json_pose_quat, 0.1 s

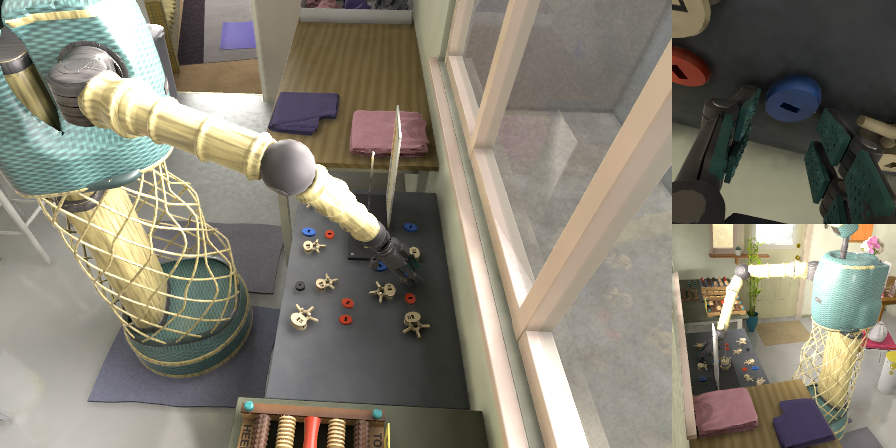R 880 -418 31, 62 -18 -77, 29 96 0, 50. Base. Camera 462 -1223 1171, 13 68 -72, 98 -19 0
{"arm": {"position": [0.880, -0.418, 0.031], "rotation": [0.338, 0.136, 0.930, -0.049], "gripper": 0.050}, "base": [0.000, 0.000, 0.000]}

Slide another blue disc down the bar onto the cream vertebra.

{"arm": {"position": [0.879, -0.418, 0.032], "rotation": [0.339, 0.135, 0.930, -0.049], "gripper": 0.033}}
